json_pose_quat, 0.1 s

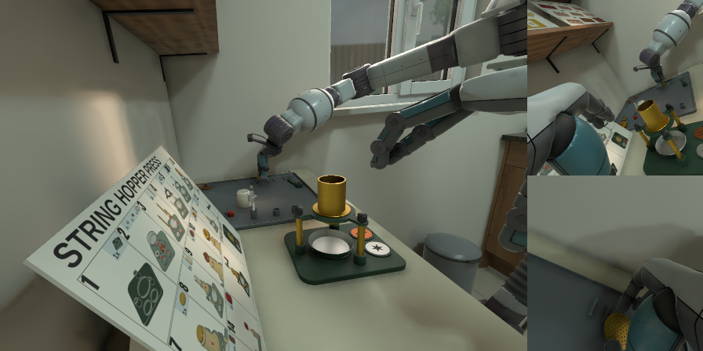R 739 -521 31, 19 -1 -98, 9 -100 2, 24, tips 24 27 134, 25 88 135, 8 55 80. L 536 192 234, 26 -36 -90, -51 73 -45, 119, tips 21 14 152, 30 -130 154, 6 -130 154. Base. Camera 742 435 344, -1 -95 -30, -100 4 -7
{"right": {"position": [0.739, -0.521, 0.031], "rotation": [0.007, 0.994, 0.045, 0.097], "gripper": 0.024, "thumb": [0.024, 0.027, 0.134], "index": [0.025, 0.088, 0.135], "middle": [0.008, 0.055, 0.080]}, "left": {"position": [0.536, 0.192, 0.234], "rotation": [0.070, -0.293, 0.928, -0.218], "gripper": 0.119, "thumb": [0.021, 0.014, 0.152], "index": [0.030, -0.130, 0.154], "middle": [0.006, -0.130, 0.154]}, "base": [0.000, 0.000, 0.000]}

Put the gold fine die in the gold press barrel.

{"right": {"position": [0.728, -0.487, 0.050], "rotation": [0.006, 0.989, 0.119, 0.091], "gripper": 0.009, "thumb": [0.024, 0.038, 0.131], "index": [0.027, 0.077, 0.131]}, "left": {"thumb": [0.021, 0.013, 0.152]}}
